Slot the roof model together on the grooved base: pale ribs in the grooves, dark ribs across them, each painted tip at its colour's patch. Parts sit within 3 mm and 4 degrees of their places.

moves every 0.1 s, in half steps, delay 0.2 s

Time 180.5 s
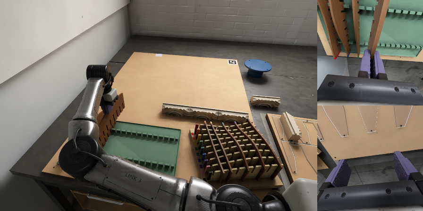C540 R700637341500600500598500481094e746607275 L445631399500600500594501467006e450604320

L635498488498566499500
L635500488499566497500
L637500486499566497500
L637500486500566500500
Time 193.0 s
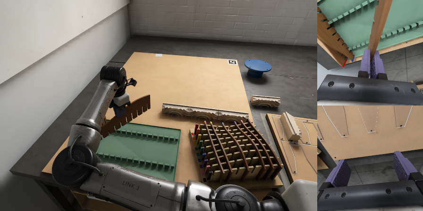C540 R700637341500600500598500481094e746608276 L461630392499600501567501426006e448605315

Re502500501 L642500497499580497500e520496552
L642502497498580499500e528496561
L642500497498580499500e536496573
L642502497498580499500
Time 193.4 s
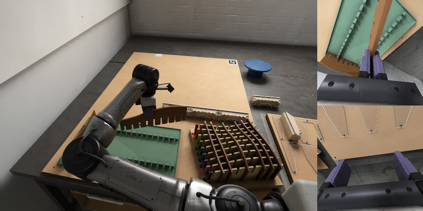C540 R700637341500600500598500480094e746608276 L490629391499600500515501401006e451606323

L642500497499580497500
L640502496499580497500
L640500496500578500500
Re500502500 L640500496500578500500e581496591
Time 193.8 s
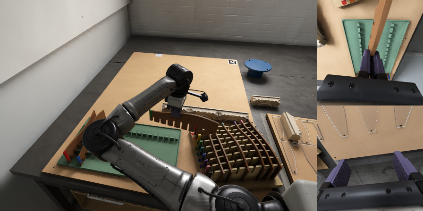C540 R700637341500600500598500480094e746609276 L520629390500600500458500409006e460606339

L640500496498578499500e587488585
L638500496498578499500e595474578
Re501496498 L630500497501572498500e594478568
L614498496501564498500e592486557
